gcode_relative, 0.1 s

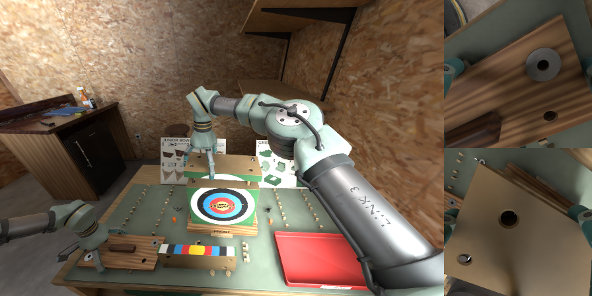R 571 92 356, -1 1 -100, 0 -100 -1, 130, tips 0 -74 147, 65 31 148, -65 31 148. L 395 496 34, 0 1 -100, 0 100 1, 142, tips 0 83 145, 67 -36 148, -69 -37 147. Base. Camera 118 9 714, 85 3 -53, 4 -100 0

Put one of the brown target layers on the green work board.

T1 G91 G1 X-0.2 Y0.1 Z13.6 A0.0 B0.0 C0.0 S114.9
T2 G91 G1 X-0.6 Y0.1 Z0.3 A0.0 B0.0 C0.0 S142.1
T2 M100 (thumb) 0.0 5.9 -4.0
T2 M100 (index) 9.4 -6.4 -5.0
T2 M100 (middle) -8.9 -5.6 -5.1
